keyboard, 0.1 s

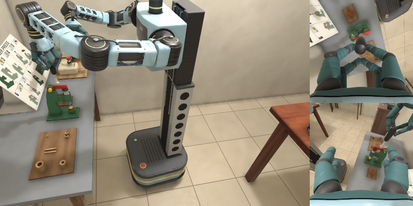R -377 472 982, 33 46 -83, -89 -15 -44, 112, tips 19 -66 131, 19 66 131, -19 66 131, -19 -66 131. L -438 482 768, 0 100 0, 97 0 -23, 19, tips 18 16 131, 19 -20 131, -19 -5 127, -19 5 127. Base. Camera 1574, 3 66 75, 100 -4 0

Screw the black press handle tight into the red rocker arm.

L> x15 thumb 0 6 4 index 0 -8 8 middle 0 -5 4 ring 0 5 4
